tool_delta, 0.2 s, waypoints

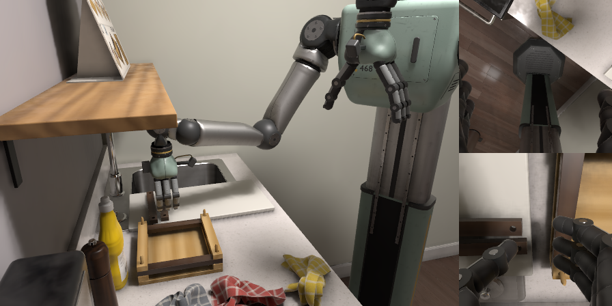R -193 460 877, 0 100 0, 32 0 -95, 35, tips 0 -28 144, 23 26 147, 0 25 147, -23 26 147. L 266 138 656, 0 100 0, -70 0 71, 126, tips 0 76 145, 23 -74 147, 0 -74 147, -23 -74 147. Base. Camera 1465, 0 33 94, 100 1 0

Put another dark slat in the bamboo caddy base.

R504489500500500518501t500500500i500501500m500501500r500501500 L500500500500500500500 B500500500
